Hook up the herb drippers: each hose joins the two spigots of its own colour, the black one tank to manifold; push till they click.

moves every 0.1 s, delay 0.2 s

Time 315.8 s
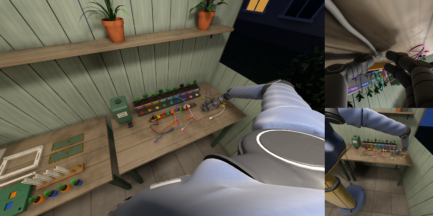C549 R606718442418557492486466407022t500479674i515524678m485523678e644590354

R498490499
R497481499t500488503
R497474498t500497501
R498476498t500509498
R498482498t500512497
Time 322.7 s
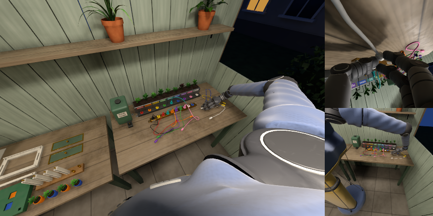C549 R606714441419558489489466406000t500488674i515517678m485504674e644585354

hold
R497491498
R495485499500502500500
R494482498500507499500
R493482497500513498500
R494482496500520497500t500509497i500484494m500499500
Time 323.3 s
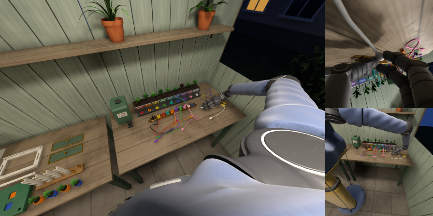C549 R605710441419558491486466407000t500488674i515517678m485504674e649581350

R495484497500525496500t500512495i500482493m500497499e537483458
R494483498500528494500t500517493i500478491m500493497
R490483498498529491500t500519490i500476489m500492496
R490484498495531488500t500521489i500473488m500491495
R488485499492532487500t500522488i500472487m500491495
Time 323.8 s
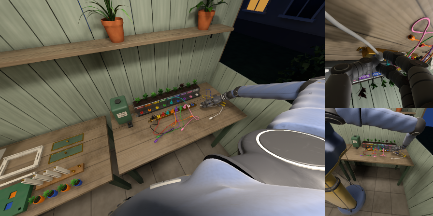C549 R601702441428566523446468422000t500490674i515517678m485502673e669569329

R487484499489532486500i500471486m500490495
R486484500485534485500
R484484501482536486500
R483485502480536488500
R483487504479536491500
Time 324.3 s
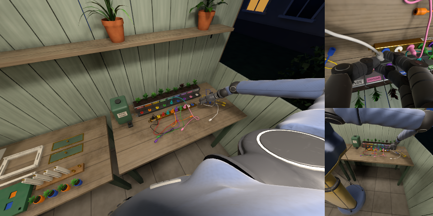C549 R596695442469586540406477476000t500490674i515517678m485501673e670564328

R482489504478536494500e456514556
R481490504476538496500e450514557
R481490505476538500500e448515554
R481494503476537503500e452513544
R482497503477537507500e456504539
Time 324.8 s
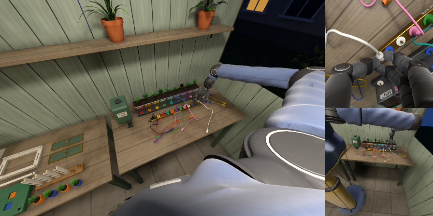C549 R588689443497599511413492548000t500490674i515517678m485501673e650571353

R482499502478537510500e461494534
R483500504479531513500e462495532
R483503504479520516500e455508532
R483508504482511517500e448516533
R485512504486505514500e439518533
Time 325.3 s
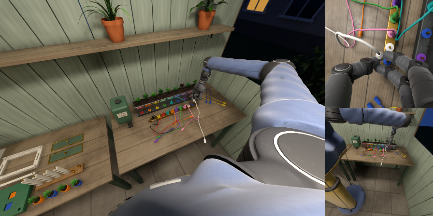C549 R579690445475594476458512590000t500490674i515517678m485501673e630571369

R489514504491501509500t500520490i500471487m500492496e438517529
R493518502496500504500t500515493i500476489m500496498e451516520
R497519500t500510496i500480492m500500501e465514512
R500515498t500507497i500483493m500503501e474512508
R501509497501500500500t500507497m500502501e481509508
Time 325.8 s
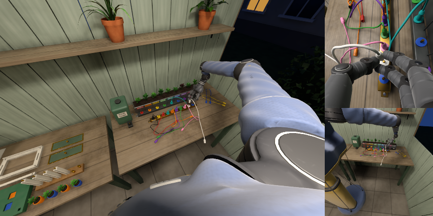C549 R573699447457581460461522589000t500490674i515517678m485501673e609577379

Re486508505
hold
hold
R499498497
R500500497t500511495i500481492m500498499
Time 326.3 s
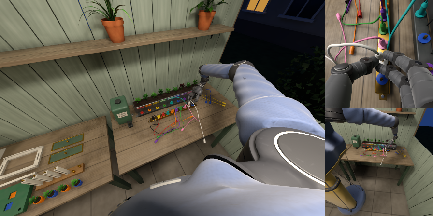C549 R573703447456581461461522589000t500489675i515517678m485503674e607579380

R501505497499502500500t500512495i500480492m500497499e482509507
R501507497e481509508
R501506497499501499500e481507506
R500504496i500479492e483507505
R498503496e486507503
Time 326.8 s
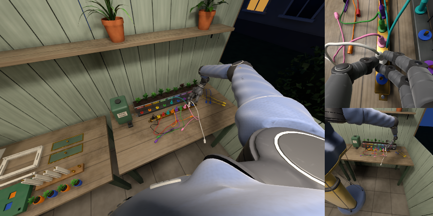C549 R574706448456581461462523590000t500489675i515517679m485502674e604579381

R499504496e487507502
R499505496e487506503
R499506496t500515493i500478490m500496498
R498508496t500518491i500475489m500493497
R499511495t500522489i500472487m500491495
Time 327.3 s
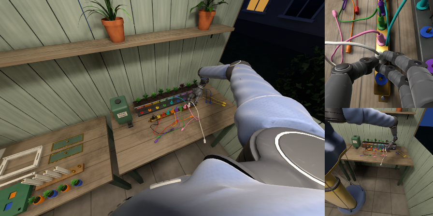C549 R573708448456581460462523590000t500489675i515516679m485502674e603580382

R498512495t500525487i500470486m500489494
R498513495t500529483m500487493
R498511495t500532480i500467484m500485491
hold
hold
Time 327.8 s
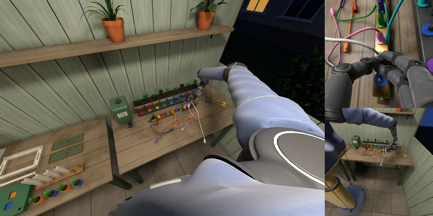C549 R574711448455580461462523590000t500490674i515516678m485499673e601582383

R499505496500500499500t500518491i500481493m500492496
R500501497t500502500i500498500m500499500
R500500497t500499500i500501500m500501500
R499498496t500498500i500503500m500503500
Rt500497500i500503500m500504500
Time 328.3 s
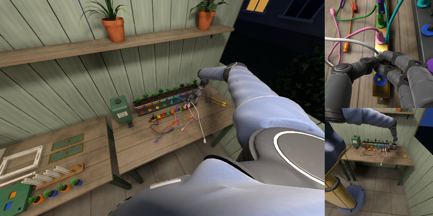C549 R574711448455580461462523590000t500489675i515517679m485500673e601582382

Rt500492500i500506499m500513502
R499496496t500487501i500507500m500517504
R500495497t500491502i500502500m500513504
R503491499t500489501i500507500m500519504
R506486502i500504500m500519503
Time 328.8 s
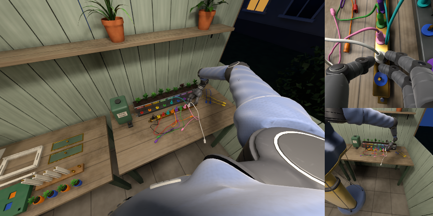C549 R574710448456581461463523590019t500477676i515524678m485514675e603581382

R510475506t500495500m500512501
R511466506m500504500
R509464503501499500500i500501500m500499500
R506467499502496501500e500476503
R504469496507487504500e509471500
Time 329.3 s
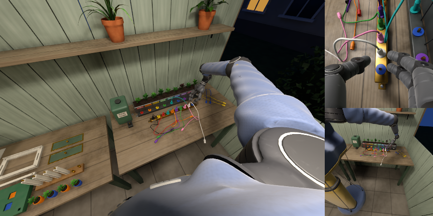C549 R579696452456581461462522590035t500471676i515528678m485529678e603572383

R502472494514478507500e515472496
R505475495519469509500e516472493
R507477497522463510500e512471494
R511483499522460510500e507476496
R515485503521460510500e502477499
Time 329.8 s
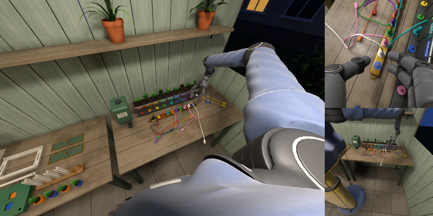C549 R582684451462586466424492564035t500471676i515528678m485528678e616554378

R519492504520459509500
R520493506520458508500
R519498505519458507500
R519499504518459506500
R518501504516459506500
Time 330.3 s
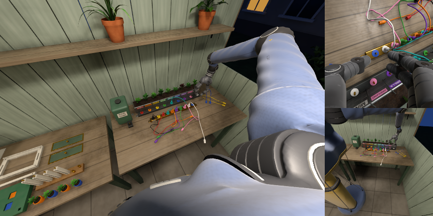C549 R592679455470592473408465483035t500471676i515528678m485528678e620541376

R519502505516458505500
R517504505515458504500
R517504504514458503500
R516505504514457503500
R517507504513455502500
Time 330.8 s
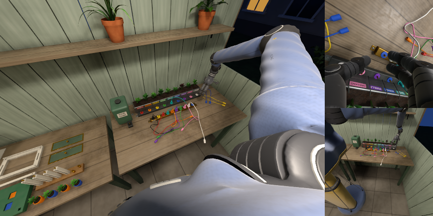C549 R603682459479596481455474415035t500471676i515528678m485528678e622540374

R517509504512455501500
R516510504511455501500
R515511504511454500500
R514512503510454499500
R513514502509453498500
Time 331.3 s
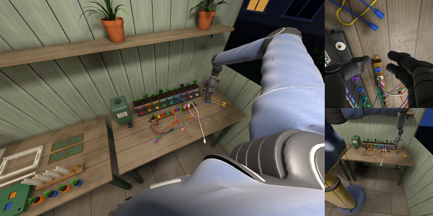C549 R612688462489599490538495408035t500471676i515528678m485528678e625542373

R511515503508453497500
R511517502506457496500e497520503
R510519502505465497500e501526501
R511522502503476498500e499533501
R512522503502488499500e497536502
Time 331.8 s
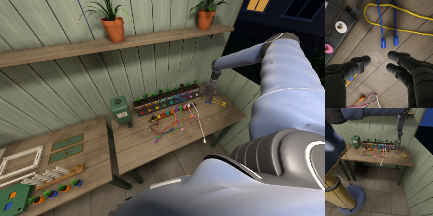C549 R619699465499600498594500465035t500471676i515528678m485528678e626549373

R509519501501496499500e494531503
R506513500e492523504
R502506500e492517504
Re493511503
hold
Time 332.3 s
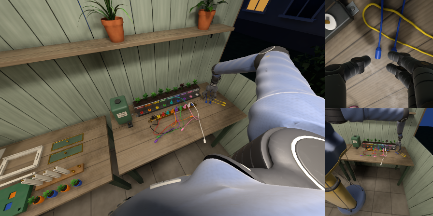C549 R624708467500600500597500475035t500471676i515528678m485528678e626560372

R500497498
hold
hold
R498501499
R496505500500501500500
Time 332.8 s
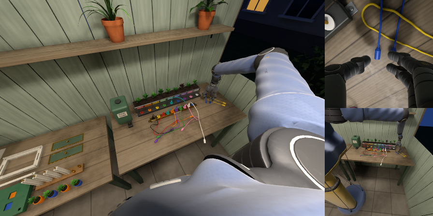C549 R624708467500600500597500475035t500471676i515528678m485528678e626560372

R495511501500503500500e488524504
R495516501501504500500e490531504
R497518499e490530503
R498514499500501500500
R499509498
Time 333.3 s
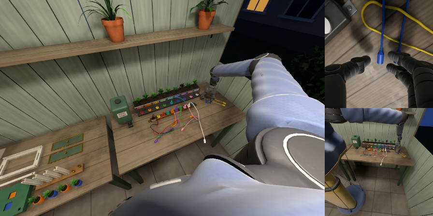C549 R622716468500600500596500471035t500471676i515528678m485528678e624569373

R499504499t500504500i500495500m500496500
R501501498i500494500m500495500
R502501497t500504500m500495500
R502501497t500504500i500494500m500495500
R502501497t500504500i500494500m500495500
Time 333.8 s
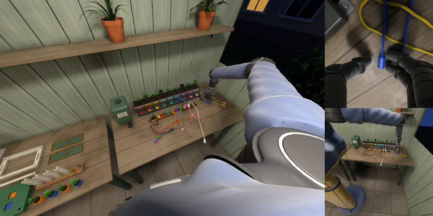C549 R622719468500600500596500471028t500473676i515524678m485524678e623572374

R503501497t500504500i500494500m500495500
R502501497500500500500t500504500i500494500m500495500
Rt500505500i500494500m500495500
Ri500494500m500495500
Rt500505500i500494500m500495500
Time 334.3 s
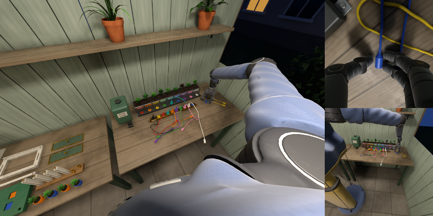C549 R623719468500600500596500470018t500477676i515518678m485517678e624572373

Rt500505500i500494500m500495500
Rt500501500i500494500m500495500
R501501497t500506498i500495498m500496498
Rt500517493i500488494m500488494
Rt500527487i500482491m500482491
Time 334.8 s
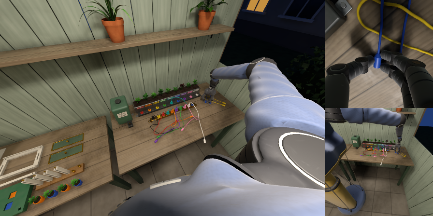C549 R624719468499600500596501470011t500478677i515512679m485513679e624572373

Rt500529485i500480490m500480490
Rt500528486
Rt500527487
Ri500480490
hold
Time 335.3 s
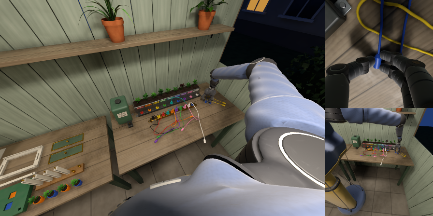C549 R623719468499600500596501470008t500481676i515511678m485511677e624572373

hold
R500496494
R499492490
R496491481t500525488i500481491m500481491
R493492471t500519492i500485494m500486494
R491494464i500486494
R490497463
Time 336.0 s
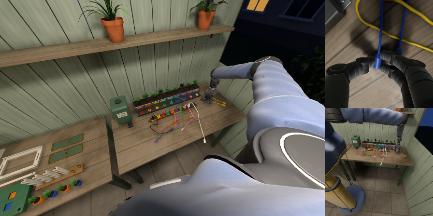C549 R622717461500600500596500471008t500481676i515511678m485511677e632567367

R492501468i500485493
R494503477
R496505486
R497505493
R499502497
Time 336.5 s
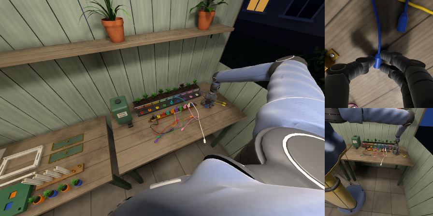C549 R618718447500600500596500471008t500481676i515512678m485512678e642565361

hold
Rt500522490i500483492m500484492
Rt500525488i500481491m500482491
Rt500527487i500479490m500480490
Rt500515494i500488495m500489495
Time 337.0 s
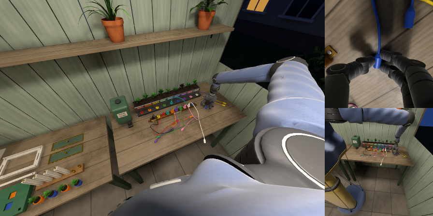C549 R618719446500600500596500471008t500481676i515511678m485512677e642565361

Rt500501500i500499500m500499500
Rt500498500i500501500m500501500
Rt500497500i500503500m500503500
Rt500497500i500504500m500504500
Rt500493500i500511500m500511500
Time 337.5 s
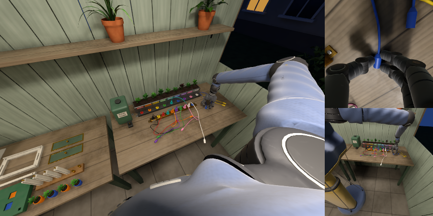C549 R618719446500600500596500471011t500479676i515513678m485513678e642565361

Rt500487501i500518500m500516500
Rt500485501i500519500m500516500
Rt500487501i500515500m500513500
Rt500490501i500504500m500503500
Rt500499500i500499500m500499500
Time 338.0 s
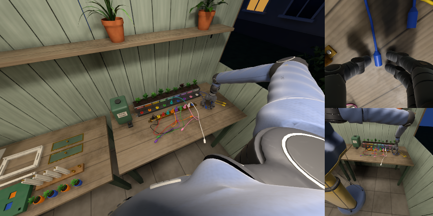C549 R618719446500600500596500471039t500468676i515530678m485529678e642565361

Rt500514497i500488498m500488498
Rt500526492i500481495m500481495
Rt500529490i500479494m500479494
Rt500521493i500483495m500484495
Rt500484507i500512504m500513504
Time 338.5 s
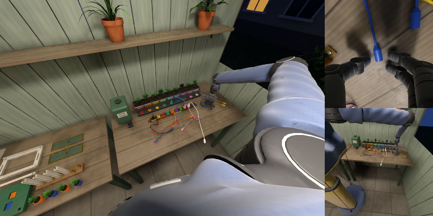C549 R618719446500600500596500471016t500481672i515520675m485519675e642566361

Rt500476510i500516506
Rt500473509i500518505
Rt500490503i500507502m500507502
Rt500494501
R499498499i500498499
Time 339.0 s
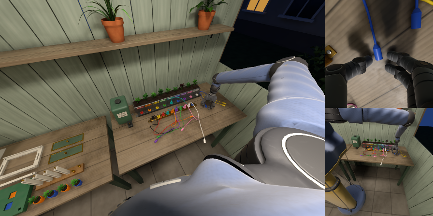C549 R618719446500600500596500471036t500470677i515530679m485527677e642565361

R499494499t500497500i500497499
R500486499t500499500
R500476498t500503499
R499472497
R499475498t500503499
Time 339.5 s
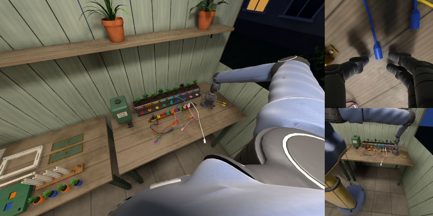C549 R618715445500600500596500471039t500467677i515529678m485528678e644563358

R499480499t500502500
R499486499
R499489500t500505500i500495500m500495500
R499488499t500505500
R500487498t500501500i500499500m500499500
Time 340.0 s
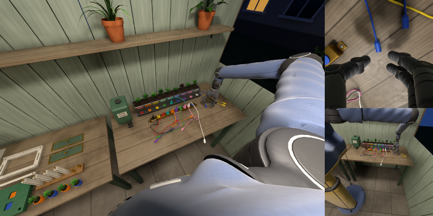C549 R618705446500600500596500471035t500470677i515528678m485528678e647559357

R500488498t500507498i500496499m500495499
R499490499t500501500i500499500m500499500
Rt500506499i500495499m500495499e495499504
Rt500498501i500500501m500501500
hold
